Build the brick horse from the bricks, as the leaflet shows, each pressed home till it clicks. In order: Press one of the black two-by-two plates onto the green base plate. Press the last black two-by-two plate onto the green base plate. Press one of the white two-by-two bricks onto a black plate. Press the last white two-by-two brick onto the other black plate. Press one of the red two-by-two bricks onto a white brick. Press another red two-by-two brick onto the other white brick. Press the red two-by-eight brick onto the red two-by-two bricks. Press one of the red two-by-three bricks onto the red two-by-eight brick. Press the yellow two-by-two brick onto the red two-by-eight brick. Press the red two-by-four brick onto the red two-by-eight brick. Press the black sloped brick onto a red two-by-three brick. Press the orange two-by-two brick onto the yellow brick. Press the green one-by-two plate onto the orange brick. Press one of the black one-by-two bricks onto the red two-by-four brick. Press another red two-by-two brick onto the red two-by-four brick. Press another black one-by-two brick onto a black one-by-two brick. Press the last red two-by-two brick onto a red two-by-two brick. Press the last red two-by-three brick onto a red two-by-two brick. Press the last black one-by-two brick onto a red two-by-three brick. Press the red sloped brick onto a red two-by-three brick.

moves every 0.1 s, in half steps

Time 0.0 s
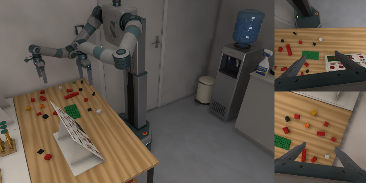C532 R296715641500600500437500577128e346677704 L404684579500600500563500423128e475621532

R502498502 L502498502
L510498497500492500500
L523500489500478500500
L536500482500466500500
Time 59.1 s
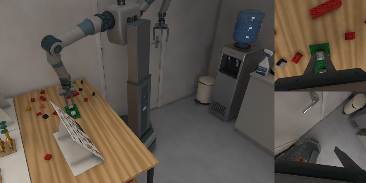C532 R558682794500600500596500473128e574533775 L359753598499600500589501545030e366610560

L502504500
L502504500
L502506500
L500508500
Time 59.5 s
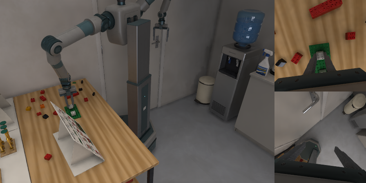C532 R558682794500600500596500473128e574533775 L360754598499600500589501545030e366611560

L500516500
L500522500
L502522500
L502516500
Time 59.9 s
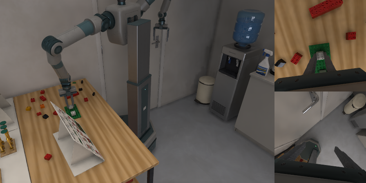C532 R559682794499600500596501473128e574533775 L359755598499600500589501545030e366612561

L502510500
L502504500
L502502500
hold
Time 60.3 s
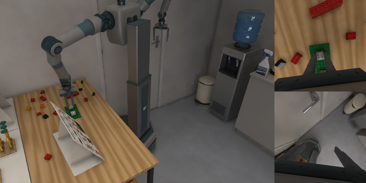C532 R558682794500600500596500473128e574533775 L359755598499600500589501545030e366612560

hold
hold
L500498500
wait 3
L500498502500500500514
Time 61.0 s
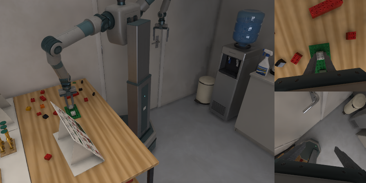C532 R558681794500600500596500473128e574533775 L359755598499600500589501545030e366612560

L502498502500500500513
hold
hold
L500490500
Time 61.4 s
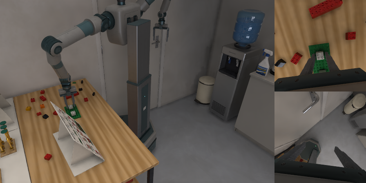C532 R558682794500600500596500473128e574533775 L360755598499600500589501545043e366612560

L498470502
L491452507500496500500
L478448517500490500500
L461458531500476500500
